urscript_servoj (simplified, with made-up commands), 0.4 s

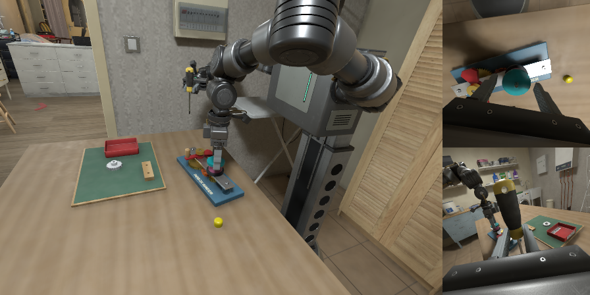R joints 96 80 -122 125 13 19 -105, 479 -250 227, 45 89 -6, 89 -45 -1, 26. L joints 112 19 -115 114 -65 12 -12, 471 139 104, 0 0 -100, 26 96 0, 76. Torso joints 705. Base. Camera 673 699 462, -32 -82 -47, -94 32 8
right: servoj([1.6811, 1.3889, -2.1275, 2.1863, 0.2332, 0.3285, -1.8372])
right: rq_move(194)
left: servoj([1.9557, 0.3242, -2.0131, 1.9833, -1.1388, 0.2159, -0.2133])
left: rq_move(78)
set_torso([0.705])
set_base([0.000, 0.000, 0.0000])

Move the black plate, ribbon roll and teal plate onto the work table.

right: servoj([1.6815, 1.3885, -2.1274, 2.1876, 0.2331, 0.3270, -1.8377])
right: rq_move(255)
left: servoj([1.8825, 0.3148, -2.0400, 1.9696, -1.1190, 0.1334, -0.2218])
set_base([0.000, 0.000, 0.0001])
